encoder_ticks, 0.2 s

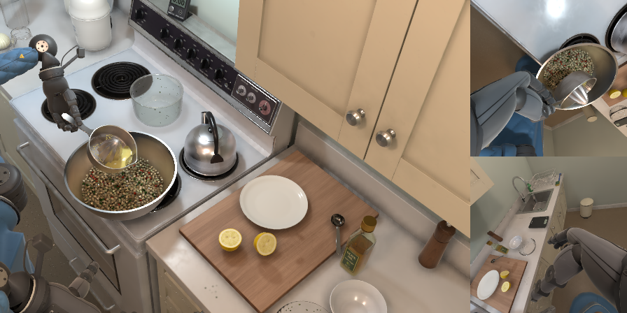R joints 130 33 -65 123 -87 101 -19, 386 -55 419, 36 70 -62, 68 -65 -33, 96, tips 17 -13 122, 29 106 124, 6 107 125, -18 107 121. L joints 93 140 -73 104 -40 103 -72, 155 534 244, 60 -78 -18, 21 -6 97, 0, tips 16 -40 123, 24 -55 125, 6 -54 124, -13 -49 121. Torso joints 361. Camera 569 -510 1272, 1 68 -73, 100 5 6
3522,2429,1305,3448,1056,3195,1826,96,17,-13,122,29,106,124,6,107,125,-18,107,121,3103,3636,1216,3235,1595,3219,1234,0,16,-40,123,24,-55,125,6,-54,124,-13,-49,121,361

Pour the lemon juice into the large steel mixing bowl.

3522,2429,1305,3448,1056,3194,1826,96,17,-13,122,29,106,124,6,107,125,-18,107,121,3036,3647,1281,3286,1606,3210,1337,0,19,-63,112,23,-38,117,6,-49,122,-13,-50,121,361
